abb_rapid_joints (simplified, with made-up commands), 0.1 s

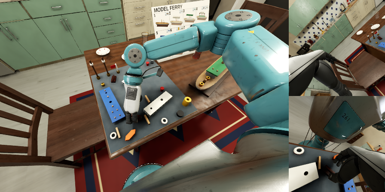R joints 110 35 -103 111 126 -66 -77, 386 -79 54, 1 0 -100, -79 62 0, 34, tips 15 22 125, 24 72 125, 6 71 125. L joints 142 73 -64 107 97 -114 36, 417 380 400, 0 0 -100, -100 0 0, 96, tips 15 12 123, 21 -106 124, 4 -106 125. Torso joints 158. Base. Head -26 54. Camera 203 -32 438, 52 -25 -81, -43 -90 0
T_ROB_R: MoveAbsJ [109.7,34.8,-103.1,110.9,125.5,-66.4,-77.4], v10, fine, tool0;
T_ROB_R: g_MoveTo 34.1;
T_ROB_R: Set_thumb [15.3,22.4,124.5];
T_ROB_R: Set_index [23.6,71.7,125.1];
T_ROB_R: Set_middle [6.0,71.3,125.1];
T_ROB_L: MoveAbsJ [141.6,72.7,-64.2,107.3,97.3,-113.5,36.0], v10, fine, tool0;
T_ROB_L: g_MoveTo 96.0;
T_ROB_L: Set_thumb [15.2,12.0,123.1];
T_ROB_L: Set_index [21.2,-105.7,124.2];
T_ROB_L: Set_middle [4.1,-106.2,125.3];
Set_torso [157.7];
Set_base [0.0,0.0,0.0];
Set_head [-25.7,54.4];

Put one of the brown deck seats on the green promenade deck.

T_ROB_R: MoveAbsJ [109.0,34.7,-103.4,110.6,124.9,-66.1,-77.8], v30, fine, tool0;
T_ROB_R: g_MoveTo 34.3;
T_ROB_R: Set_thumb [15.4,22.0,124.6];
T_ROB_R: Set_index [24.2,71.3,125.7];
T_ROB_R: Set_middle [6.0,71.5,125.2];
Set_base [0.0,-0.1,0.0];
Set_head [-25.6,54.4];
